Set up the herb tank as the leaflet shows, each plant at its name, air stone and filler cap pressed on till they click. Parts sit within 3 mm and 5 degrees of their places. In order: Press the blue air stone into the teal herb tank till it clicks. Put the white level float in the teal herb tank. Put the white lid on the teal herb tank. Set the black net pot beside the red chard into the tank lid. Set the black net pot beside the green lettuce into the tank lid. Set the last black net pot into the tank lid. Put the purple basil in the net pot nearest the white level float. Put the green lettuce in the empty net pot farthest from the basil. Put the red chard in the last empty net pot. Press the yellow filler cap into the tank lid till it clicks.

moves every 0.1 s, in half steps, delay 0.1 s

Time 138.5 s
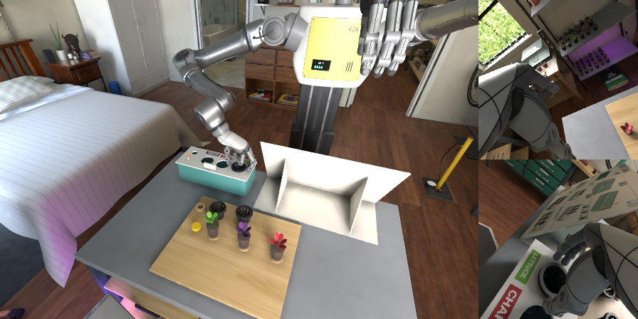C537 R501639434500600500593500463063t512510634i526590636m507589635r489546565e446570520 L556522360500600500520500598104t509510633i525388635m506387635r489387631e646500398

Rr500498505
hold
Rr500499502
hold
R503494499
R500480496
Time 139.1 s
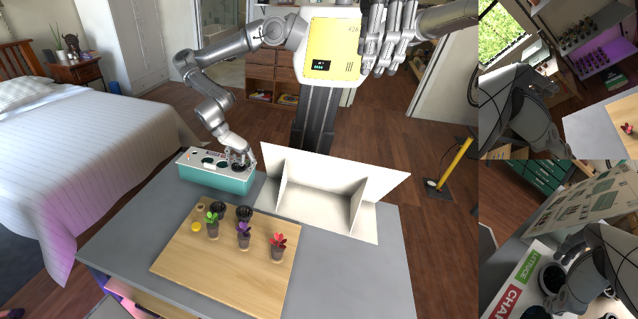C537 R501639434500600500593500463061t512512634i526590636m507589635r489543571e446570520 L556522360500600500520500598104t509510633i525388635m506387635r489387631e646500398

R496464484t500499500i500501500m500502500
R482466452500498500500
R469476419500496500500t500498500i500501500
R464486400500494500500i500501500m500501500
R461492396t500498500i500502500m500501500
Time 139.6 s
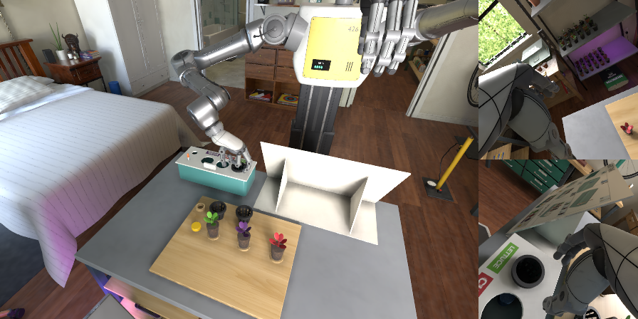C537 R496632422501600500594500465064t512511634i526591636m507591635r489543571e446569512 L556522360500600500520500598104t509510633i525388635m506387635r489387631e646500398

R461498396499496502500m500502500
R462506399499494502500
R465524405499494502500t500498500i500502500m500502500
R469540419499496502500
R481548449
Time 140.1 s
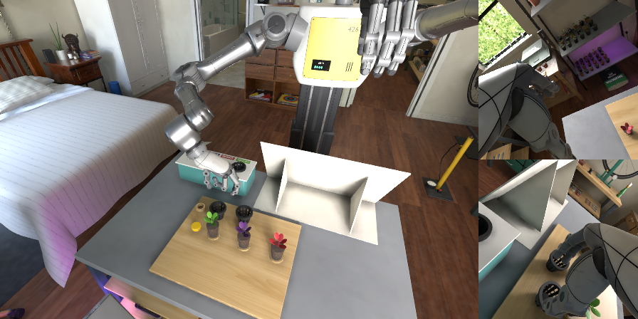C537 R486636395501600501595499470068t512509634i526593636m507593635r489543571e453575488 L556522360500600500520500598104t509510633i525388635m506387635r489387631e646500398

R493546480496498502500
R500530500
hold
R502498504
hold
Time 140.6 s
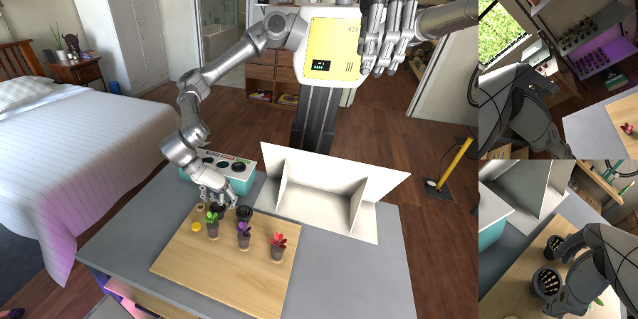C537 R484643390501600500596499471070t512508634i526594636m507594635r489543571e458579480 L556522360500600500520500598104t509510633i525388635m506387635r489387631e646500398

hold
hold
R502498501
R502498501
hold
